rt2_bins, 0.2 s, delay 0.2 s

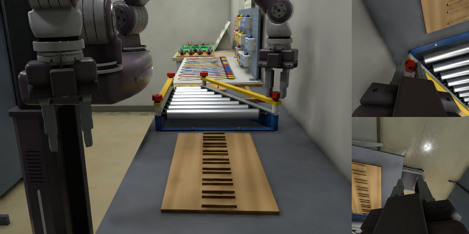R 102 -445 147, 0 0 -100, -92 -40 0, 40. L 506 37 110, 0 0 -100, -88 47 0, 29. Base. Camera 315 -929 325, -9 95 -28, 100 9 -3

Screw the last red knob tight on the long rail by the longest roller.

0 128 128 128 128 128 128 146 128 128 128 128 128 128 136 128 128 128
